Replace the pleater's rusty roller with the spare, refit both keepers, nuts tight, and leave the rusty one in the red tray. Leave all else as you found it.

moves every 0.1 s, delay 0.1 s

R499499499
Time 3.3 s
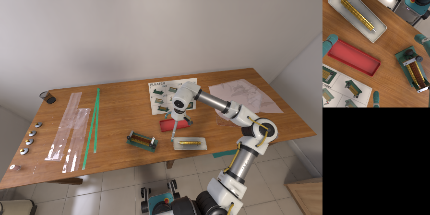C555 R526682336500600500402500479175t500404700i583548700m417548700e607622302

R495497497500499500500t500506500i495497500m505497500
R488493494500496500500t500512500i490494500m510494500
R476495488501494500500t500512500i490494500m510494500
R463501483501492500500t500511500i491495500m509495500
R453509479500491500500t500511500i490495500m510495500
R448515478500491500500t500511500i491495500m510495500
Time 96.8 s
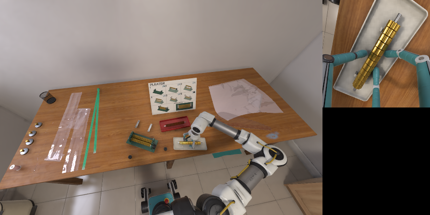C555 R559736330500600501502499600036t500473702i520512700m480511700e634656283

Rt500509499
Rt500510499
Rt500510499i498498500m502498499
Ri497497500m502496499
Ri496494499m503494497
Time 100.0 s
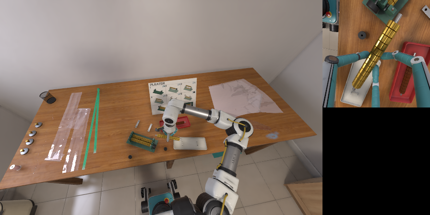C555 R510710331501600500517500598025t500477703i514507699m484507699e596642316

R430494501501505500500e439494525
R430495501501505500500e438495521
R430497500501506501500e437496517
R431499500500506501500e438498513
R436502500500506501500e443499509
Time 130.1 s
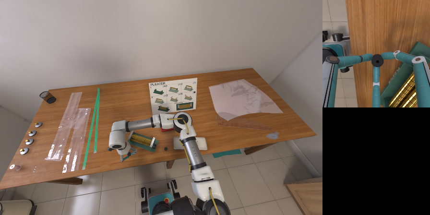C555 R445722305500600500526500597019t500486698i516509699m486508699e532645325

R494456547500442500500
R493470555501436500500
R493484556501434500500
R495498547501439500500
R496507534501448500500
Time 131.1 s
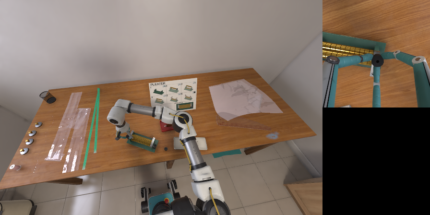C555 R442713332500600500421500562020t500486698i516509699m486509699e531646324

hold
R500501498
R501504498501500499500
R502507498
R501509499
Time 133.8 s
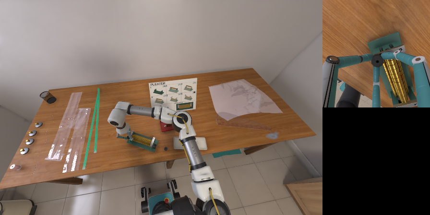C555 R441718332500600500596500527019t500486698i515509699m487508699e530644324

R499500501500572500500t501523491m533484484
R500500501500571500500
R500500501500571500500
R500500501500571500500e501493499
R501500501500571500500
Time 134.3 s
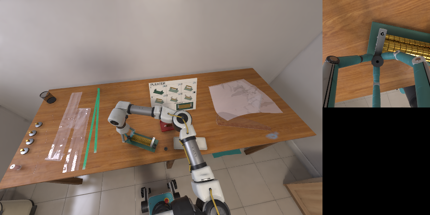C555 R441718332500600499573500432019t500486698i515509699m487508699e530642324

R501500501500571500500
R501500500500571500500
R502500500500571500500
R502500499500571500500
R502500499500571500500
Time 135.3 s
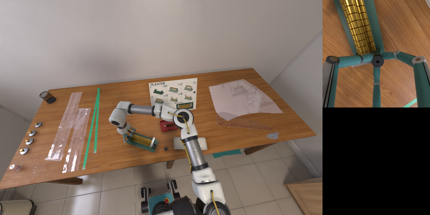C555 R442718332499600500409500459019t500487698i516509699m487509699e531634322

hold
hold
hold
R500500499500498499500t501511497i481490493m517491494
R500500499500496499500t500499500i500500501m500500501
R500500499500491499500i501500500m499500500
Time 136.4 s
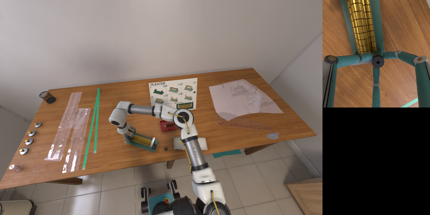C555 R443718332500600500422500437026t500483699i519511699m483510699e531635322

R499499499501428500500t500495500i502501500m496501500
R499498499500427500500t500498500i499499500m499500500
R499499499500427500500
R499499498500428500500t500499500
R499499498500428500500
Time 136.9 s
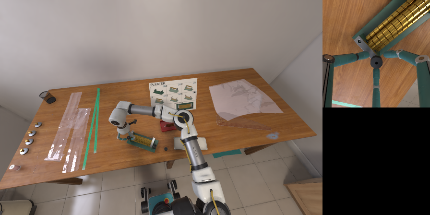C555 R442718332500600499523499403035t500476699i521512699m479512699e531640323

R499498498500428500500e499504500
R499499498500427500500
R498499499501427500500
R499499499501427500500
R499499499500428500500
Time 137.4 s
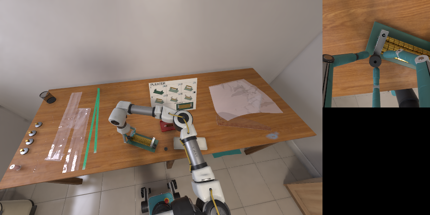C555 R442718332500600499592500461036t500476699i521512699m479512699e531642324

R499498499500428500500
R499499498500428500500
R499499499500427500500
R499499498500427500500
R499499499500427500500
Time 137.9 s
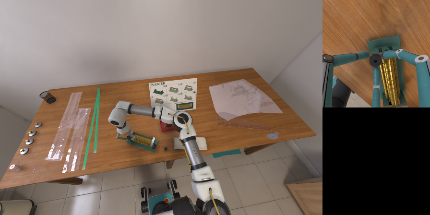C555 R442718332500600500581500559036t500476699i521512699m479512699e530645324

R499499499500428500500
R499499499500428500500
R499499498500428500500
R499499498500427500500
R499498498500431500500
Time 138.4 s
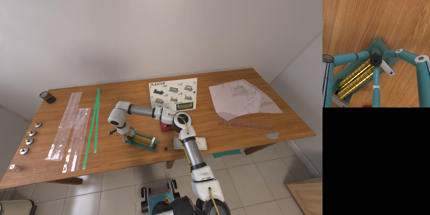C555 R442718332500600500480500598036t500476699i521512699m479512699e530647325

R499498499500450500500
hold
hold
hold
hold
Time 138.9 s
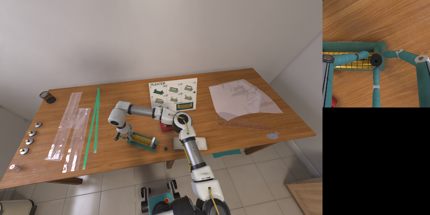C555 R442717332500600500432500573036t500476699i521512699m479512699e530648325

hold
R500499499501501500500t500505500i495498500m504497500
R500499499501503500500t500510500i490495500m509495500
R500499499500509500500t500507500i495497500m505497500
R499499498500517500500t500505498i492495497m508495497
R499500499500534500500t500514494i480488491m517490492
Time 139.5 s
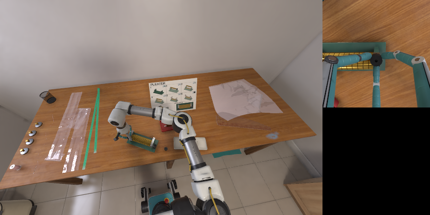C555 R442717332500600500436500577023t500482700i516510700m485509699e530648325

R499500499500552500500t500517493i476486489m521487490e499495499
R499499498500565500500i477488490m519487492
R499498499500570500500
R499499499500572500500
R499499499500573500500t500518494i475486489m522485490
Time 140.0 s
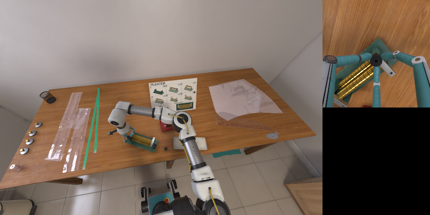C555 R442718332500600500519500598020t500483698i514509698m487509698e530646324

R499499499500573500500t500515495i479488491m518487492
R499498499500573500500t500518494i475486489m522485490
R499498499500572500500t500521492i472484487m525483488
R499499499500572500500t500523491i469482485m528481486
R499499499500573500500
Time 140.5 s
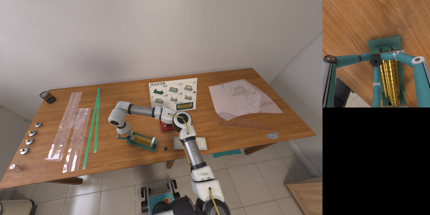C555 R442718332500600499594500533019t500484698i513509698m487509698e530645324

R500499499500573500500i470481485m528480486
R499498499500573500500t500520493i473483487m525482488e501492499
R499498499500573500500t500523491i470481485m528480486
R499499499500573500500
R499499499500573500500
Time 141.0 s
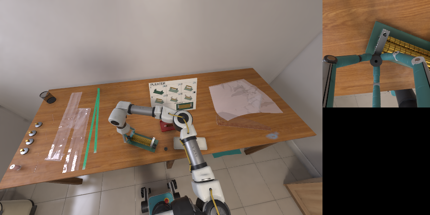C555 R442718332499600499576500435019t500484698i514509698m487509698e531641324

R500499499500572500500
R500498499500572499500
R500498499500572499500
R499499499500573500500
R500499499500573500500t500520493i473482487m524481488
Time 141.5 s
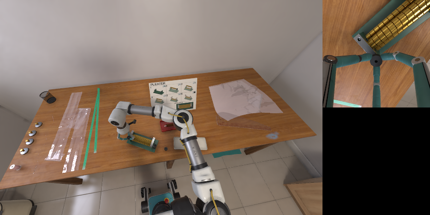C555 R442718332500600500483500401019t500484698i514509698m487509698e531639323

R500499499500573500500t500522492i470481485m527479486
R500499499500573500500
R500499499500569500500
R500498499500550500500e498493498
hold
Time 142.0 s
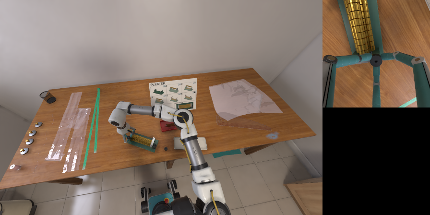C555 R442718332499600500412499453019t500484698i513509698m487508698e531636323

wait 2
Rt500519493i474482487m524481488
Rt500521492i472481486m526480487
Rt500511496i485490494m513490494
R500499499500498500500t500501500i499500500m501500500
R500499499500494500500t500499500i501501500m499500500
R500499499500488500500t500499500i501501500m499501500
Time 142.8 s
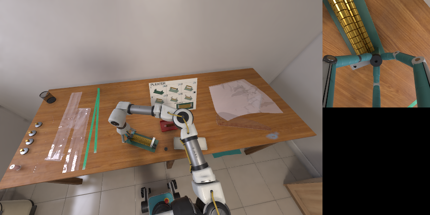C555 R442718332499600500406499466022t500483698i515510699m486509698e531635322

R500499499500475500500t500498500i501500500m499500500
R499499499500456500500t500497500i502500500m498501500
R499499499501441500500
R499499499501432500500t500499500i502501500m498501500
R500499499501429499500t500499501i503501500m497501500
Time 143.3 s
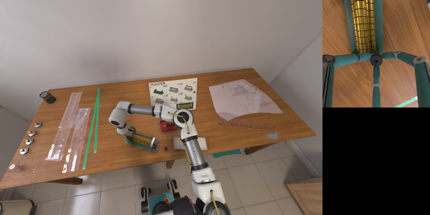C555 R442718332499600500429499430028t500479698i517511699m483510698e531636323

R499499499500428499500t500498501m497501501
R499500499500427500500t500497501
R499499498500427500500m498501501
R500499499501427500500i501500500
R500499498501428500500
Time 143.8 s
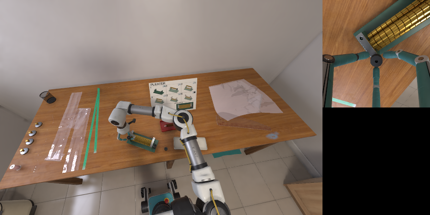C555 R442718332499600499523499403034t500476699i520512699m480512699e531640324

R499499498500428500500
R499499499500428500500e499506501
R499499499500427500500
R499499499500427500500
R499499499500427500500
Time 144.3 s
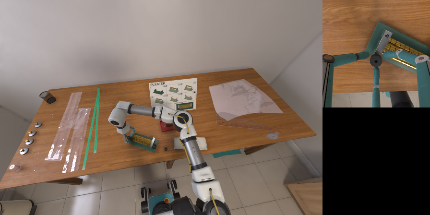C555 R442717331500600499596500470035t500476699i521512699m479512700e531643324

R499499499500428500500
R499499499500428500500
R500499499500428500500
R500499499500427500500
R500499499500427500500
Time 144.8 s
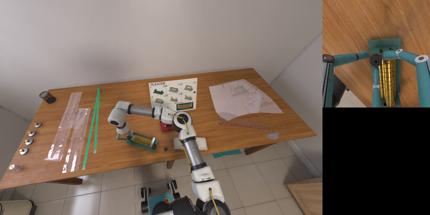C555 R442717331501600499567500575035t500476699i521512699m479512700e530645324

R499499499500427500500
R499499498500427500500
R499499498500428500500e500502500
R499499498500428500500
R500499499500440500500
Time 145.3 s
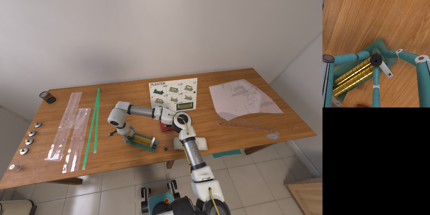C555 R442717331501600500469500595035t500476699i521512699m479512700e530647324

R500499499500462500500
hold
R499499499
hold
hold
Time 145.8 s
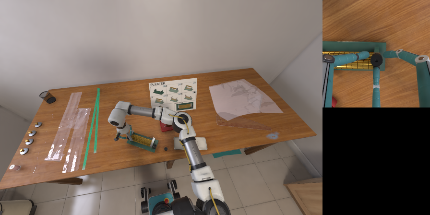C555 R442717331500600500432500573035t500476699i521512699m479512700e530647324

R499499499500501500500t500502500i498499500m503498500
R500499499500503500500t500507500i493496500m507496500
R500499499500509500500t500503500i498499500m502499499
R500499499500517500500t500507498i491495497m509495497
R499499499500535500500t500516495i480488492m521488492
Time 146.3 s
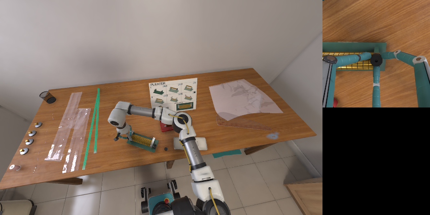C555 R442717331500600500434500576025t500481699i517509699m484509699e530647324

R499499499501552500500t500519494i476486491m524486491
R499499499501565500500i476488491m521487491
R499499499500570500500i476490491
R499499499500572500500t500517494i476491491
R499499499500572500500t500520493i473489489m524484489
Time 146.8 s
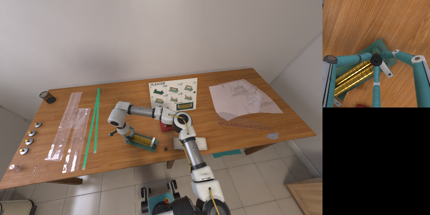C555 R442718331500600500509500600020t500483698i515506698m487508698e530646324

R499499499500573500500i472489489e500494499
R499499499500573500500t500523492i469487487m527482487
R500499499500573500500t500524491i468486486m529481486
R500499499500572500500i467486485m531480484
R500499499500572500500
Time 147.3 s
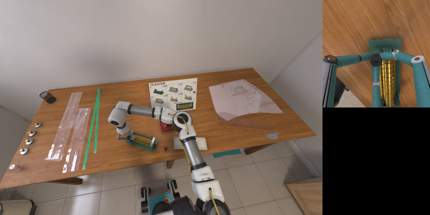C555 R442718332500600499586500552019t500484698i515507698m487508698e530645324

R500499499500573500500
R500499499500573500500
R500499499500573500500
R500499499500573499500
R500499499500573499500
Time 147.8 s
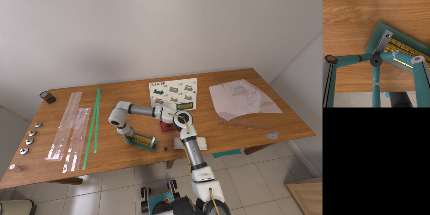C555 R442718332499600499582500443019t500484698i514507698m487508698e531642324

R499499499500572500500i467488485m531480484e499493499
R500499499500572500500
R500499499500572500500
R499499499500573500500
R499499499500573500500
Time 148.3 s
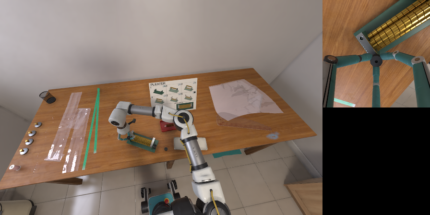C555 R442717331499600500504500400019t500484698i514508698m486508698e531639323

R499499498500573500500
R499499499500573500500
R499499499500569500500e497491497
R499499499500549500500
R499499499500527500500
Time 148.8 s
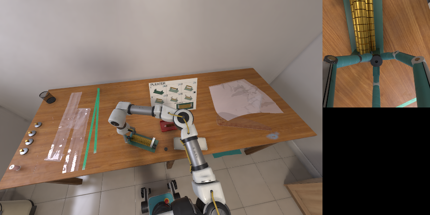C555 R442718331499600500412500453019t500484698i514508698m486508698e531635322

hold
hold
hold
hold
R499499499500499500500t500512496i483493494m517489493
R499499499500497500500t500501500i500500501m500500501
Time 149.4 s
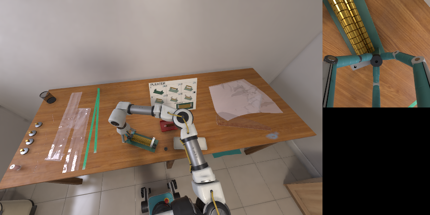C555 R442718332499600500406500467019t500484698i514508698m486508698e530635322

R499499499500491500500t500499500i501500500m499500500
R499499499500483499500t500499500i501501500m499501500
R499500499500465499500t500499499i501501499m499501499
R499500499500448500500t500498500i502501500m498501500
R500500499500435500500t500497500m498501500
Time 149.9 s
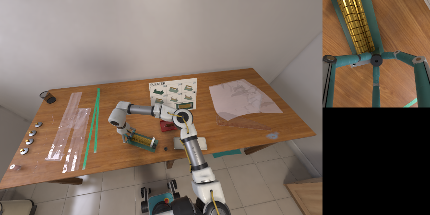C555 R442718332500600500417500444025t500481698i517510699m484509699e530636323

R500499499500430500500t500498500i502501500m498501500
R500498498501428500500t500499500i502501500m498502500
R500499499501428500500t500498501i502502500m497502500
R500499499501428500500
R499499499500428500500t500498501i501501501m498501501
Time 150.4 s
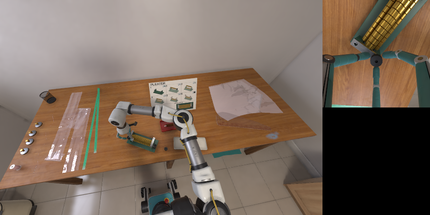C555 R442718332499600500492500400031t500478698i519511699m481511699e531640324

R499499499500427500500
R499499498500427500500t500499500i501500500
R499499499501427500500
R499499499501428500500
R499499499500428500500
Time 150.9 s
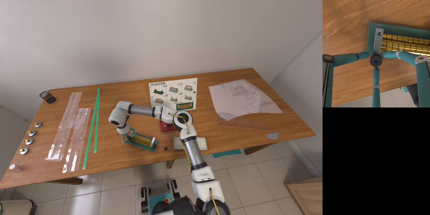C555 R442718332500600499582500443036t500476699i521512699m479512700e531643324

R500500499500427500500e499505501
R499499499500427500500
R499499499500427500500
R499498498500428500500
R500499498500428500500
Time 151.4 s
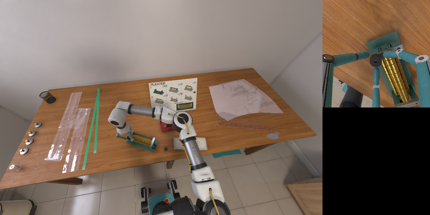C555 R442718331500600499586500551036t500476699i521512699m479512700e530645324

R500499499500428500500
R500499499501427500500
R499499499500427500500
R499499498500427500500
R499499499500428500500
